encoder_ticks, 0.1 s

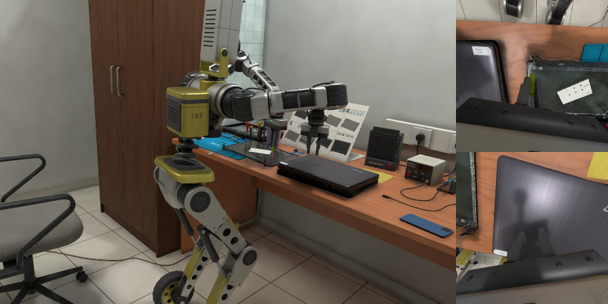R joints 103 36 -111 100 -83 72 23, 458 -143 856, 4 4 -100, 62 -79 0, 26. L joints 115 12 -122 106 -70 61 83, 374 25 859, -1 3 -100, -1 100 3, 10. Torso joints 336. Base. Camera -671 -1324 1320, 49 82 -29, 86 -50 4
3215,2462,781,3186,1101,2865,2308,26,3361,2182,661,3256,1249,2746,2988,10,336,0,0,2048

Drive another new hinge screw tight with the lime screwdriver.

3215,2462,781,3185,1101,2865,2308,26,3327,2202,693,3255,1218,2779,2650,0,336,0,0,2048
